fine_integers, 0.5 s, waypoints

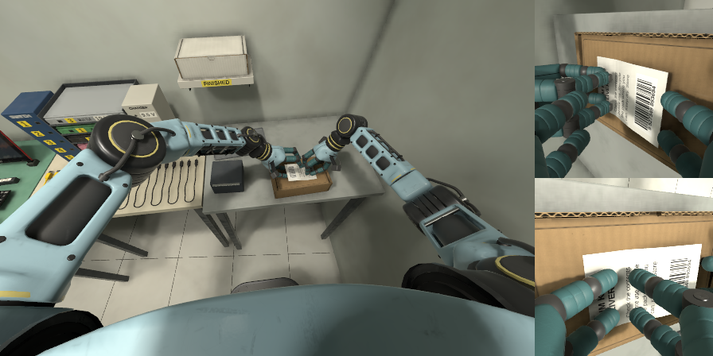R 523 -217 883, -1 42 -91, -5 90 42, 8, tips 19 -13 131, 19 12 131, -19 12 131, -19 -12 131. L 520 -143 912, 4 -69 -72, -3 72 -70, 57, tips 19 37 131, 19 -36 131, -19 -37 131, -19 38 131. Base. Head -7 57. Camera 120 -8 1480, 54 -6 -84, -12 -99 0
52261,-21706,88307,811,-30629,-6808,809,1852,-1255,13135,1857,1175,13132,-1857,1232,13126,-1857,-1159,13076,51989,-14270,91246,-701,28921,-11695,5687,1873,3680,13105,1857,-3627,13076,-1857,-3734,13107,-1857,3754,13102,0,0,0,-1174,10013

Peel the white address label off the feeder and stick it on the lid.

52174,-21827,87511,731,-30556,-6751,1566,1852,-1954,13437,1857,1188,13140,-1857,1273,13108,-1857,-3156,13577,51600,-6203,93287,-711,29365,-10635,5741,1874,3675,13110,1857,-3667,13078,-1857,-3634,13107,-1857,3713,13100,3,3,-1,-1173,10010
